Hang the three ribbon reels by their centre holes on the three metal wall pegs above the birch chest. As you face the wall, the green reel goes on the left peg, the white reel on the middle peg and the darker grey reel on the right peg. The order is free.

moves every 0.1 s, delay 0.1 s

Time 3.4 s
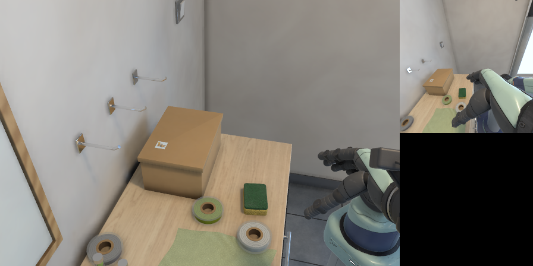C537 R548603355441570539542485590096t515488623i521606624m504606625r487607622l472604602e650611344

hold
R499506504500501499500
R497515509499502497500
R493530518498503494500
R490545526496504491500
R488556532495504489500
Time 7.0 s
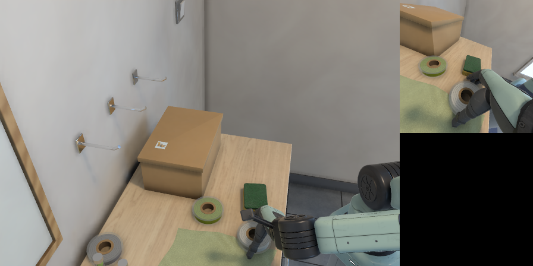C537 R533692397464593513523496597096t515488623i521606624m504606625r487607622l472604602e633608341

Ri500493501m500495500r500495500l500497502
Rt500506500i500494500m500495500r500495500l500496502
Rt500506500i500495500m500495500r500495500
Rt500506500i500496500m500495500r500495500l500497502
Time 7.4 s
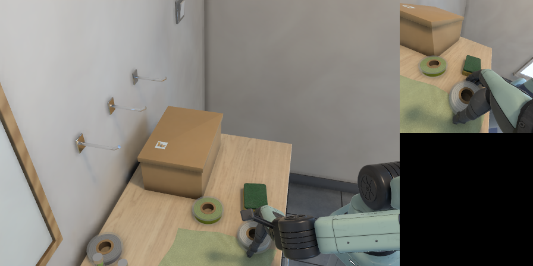C537 R533692397464593513523496597089t515495624i521597625m504599625r488600622l472600605e633608341

Rt500500501i500501500m500495500r500495500
Rm500499500r500495500l500498501
Rt500511501i500495501m500499500r500495500l501495502
Rt501520501i500491501m500498500r500497500
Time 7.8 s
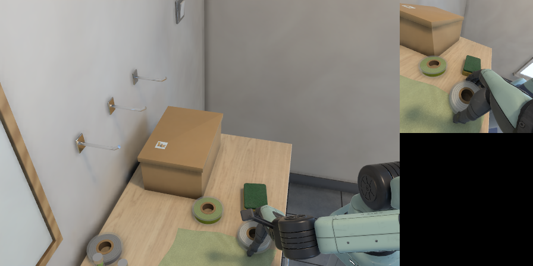C537 R533692397465593513523495597088t515494624i521598625m504596625r488595621l472596607e633608341

Rt501524500i500488501m500495500l500497501
Rt500520500m500493500
R498496501498499502500i499487501r500498500
R496488502495498504500
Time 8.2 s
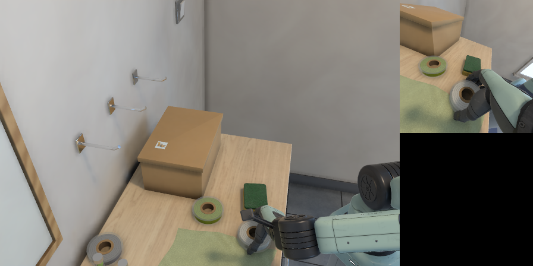C537 R533692397465593513523495597083t515499624i521597625m504597625r488594621l473590609e633608341

R492476504491497507500
R487464507487495510500
R487464508487495511500
R491474507
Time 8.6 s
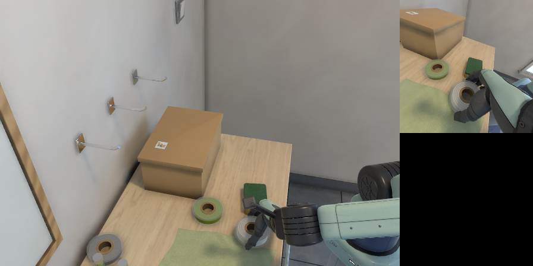C537 R530684397457590502520507598083t515499624i521596625m504596625r488593621l473589609e636600349

hold
hold
hold
hold
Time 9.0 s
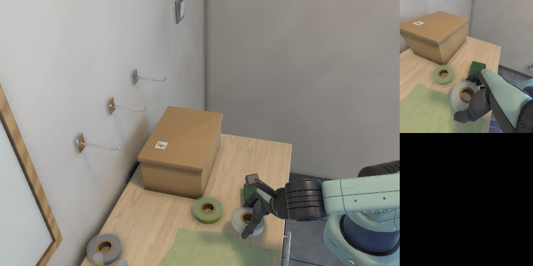C537 R528679398453588496517513598083t515499624i521596625m504596625r488593621l473589609e638598352

R497491504497499503500
R493481508494497507500
R488469515490495512500
R485462519487494516500
R483458524486493519500
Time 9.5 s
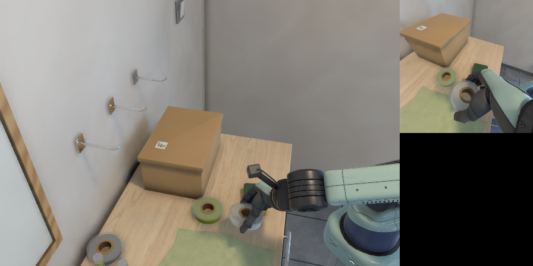C537 R526673401446584489512521597083t515499624i521596625m504596625r488593621l473590609e641592359

R483457527486493521500
R483458531487494522500
R483460533488494522500
R483462535489495522500
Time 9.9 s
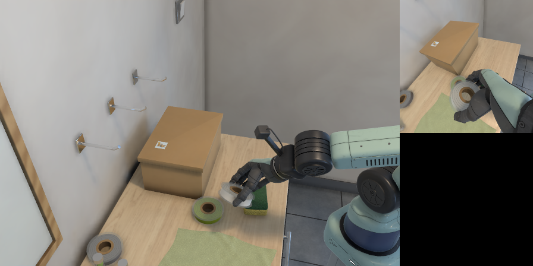C537 R520659409431567472498537593083t515499624i521596625m504596625r488593621l473590609e646585374

R483463535490495523500t501519501i500489501r499498501
R482465535491497524500
R481467535491499524500
R480470534492501524500
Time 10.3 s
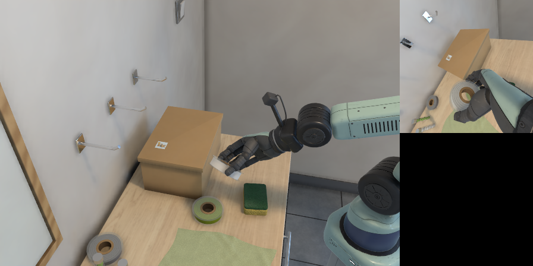C537 R513646419419544461483545587083t515499624i521596625m504596625r487593622l473590609e647579390

R480473532493503523500r501500500
R479477529495506522500
R478480527496509522500
R476484524496512522500
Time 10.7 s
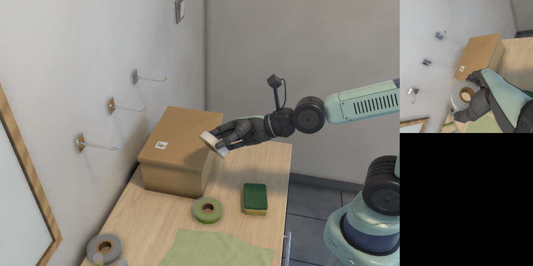C537 R506637429410519461474546585083t515499624i521596625m504596625r487593622l473590609e644575406

R476487522497514522500
R475490518498516520500
R476493515499518519500
R475495512499519517500
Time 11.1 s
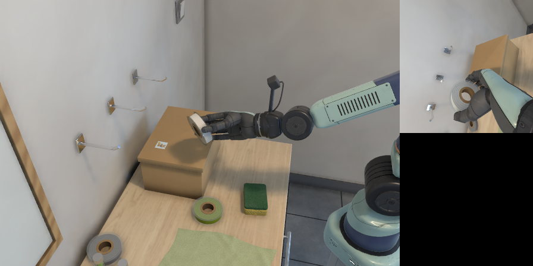C537 R498631436403497475476543587083t515499624i521596625m504596625r488593622l473591609e632572411

R475496511499521516500
R475495508498522514500
R474495506498523513500
R474494504497523511500
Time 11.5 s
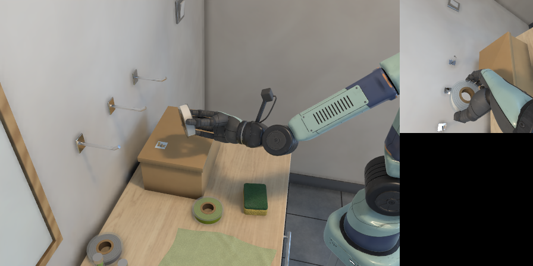C537 R490629440402480497489541590083t515499624i521596625m504596625r488593622l473591609e615572417

R473493503497524510500
R473491501496524508500
R473491499496525506500
R475491497496523504500
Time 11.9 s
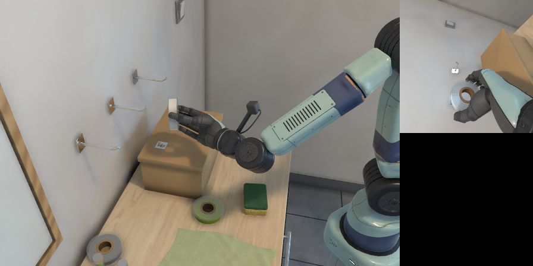C537 R482626442407470523508544589083t515499624i521596625m504596625r488593622l473591609e597575419

R478492496496520503500
R485494497497514502500
hold
R497499499
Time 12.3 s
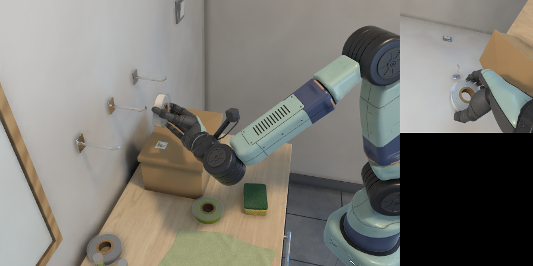C537 R476624442415469543525548584083t515499624i521596625m504596625r488593622l473591609e586578419

hold
hold
hold
R492499502500499499500
R484499504499498498500
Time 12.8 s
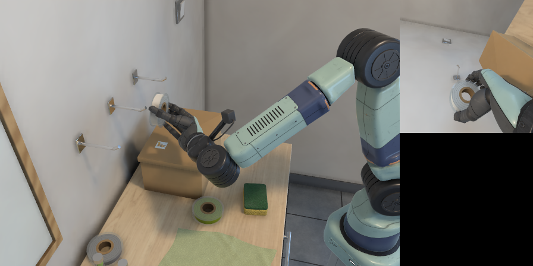C537 R475624442416469544526549583083t515499624i521596625m504596625r488593622l473591609e586579419

R475500506
R471502507
R468504508
R467506509
